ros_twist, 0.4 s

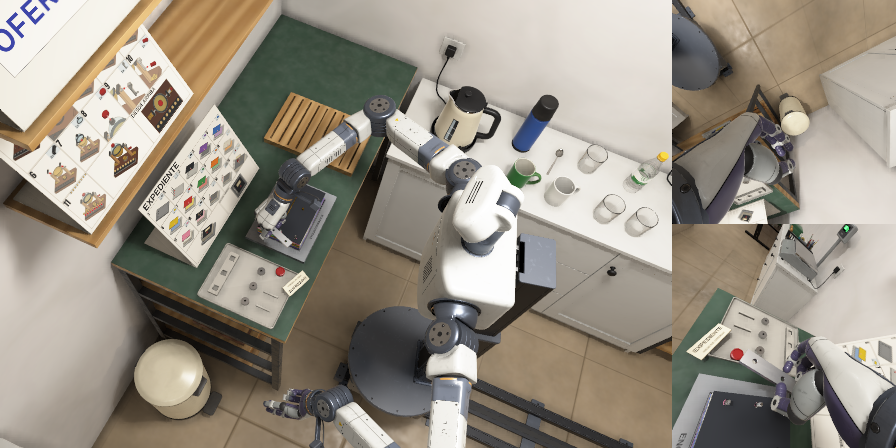R 573 -110 127, 0 -2 -100, 53 85 -1, 9, tips 18 30 107, 18 62 108, 6 46 63, -10 43 56, -22 41 51. L 462 403 159, 95 -3 -31, 31 1 95, 10, tips 15 -34 124, 24 -59 125, 7 -60 125, -10 -40 66, -21 -39 59. Camera 398 645 1703, -1 -46 -89, -98 -17 10

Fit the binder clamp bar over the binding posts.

right_twist: {linear: {x: -0.032, y: -0.066, z: -0.019}, angular: {x: 0.01, y: 0.00, z: 0.73}}
right_gripper: {position: 0.000}
right_thumb: {thumb_x: 0.000, thumb_y: 0.000, thumb_z: 0.000}
right_index: {index_x: 0.000, index_y: 0.000, index_z: 0.000}
right_middle: {middle_x: 0.000, middle_y: 0.000, middle_z: 0.000}
right_ring: {ring_x: 0.000, ring_y: 0.000, ring_z: 0.000}
right_little: {little_x: 0.000, little_y: 0.000, little_z: 0.000}
left_twist: {linear: {x: 0.000, y: 0.000, z: 0.000}, angular: {x: 0.00, y: 0.00, z: 0.00}}
left_gripper: {position: 0.010}
left_thumb: {thumb_x: 0.000, thumb_y: 0.000, thumb_z: 0.000}
left_index: {index_x: 0.000, index_y: 0.000, index_z: 0.000}
left_middle: {middle_x: 0.000, middle_y: 0.000, middle_z: 0.000}
left_ring: {ring_x: 0.000, ring_y: 0.000, ring_z: 0.000}
left_little: {little_x: 0.000, little_y: 0.000, little_z: 0.000}
